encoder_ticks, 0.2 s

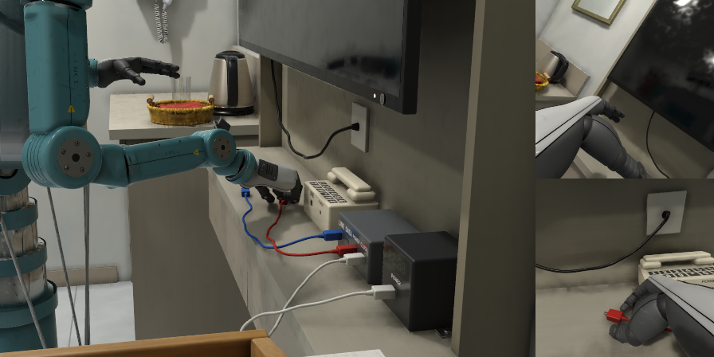R joints -4 12 -9 104 -3 -36 74, 485 -205 14, 46 53 -71, 76 -65 0, 15, tips 15 25 124, 15 68 126, 7 43 74. L joints -27 18 -4 138 42 -18 49, 379 137 227, 47 -86 -18, -88 -45 -11, 96, tips 15 12 123, 21 -106 124, 4 -106 125. Torso joints 292. Base. Camera -257 -1345 405, 51 82 -25, 85 -53 0
2000,2180,1951,3236,2012,1641,2889,15,15,25,124,15,68,126,7,43,74,1737,2254,2006,3624,2528,1848,2609,96,15,12,123,21,-106,124,4,-106,125,292,0,0,2048

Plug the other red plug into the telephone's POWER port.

2000,2180,1952,3231,2013,1645,2889,15,15,26,124,15,68,126,6,43,74,1737,2253,2006,3624,2528,1847,2609,96,15,12,123,21,-106,124,4,-106,125,292,0,0,2048
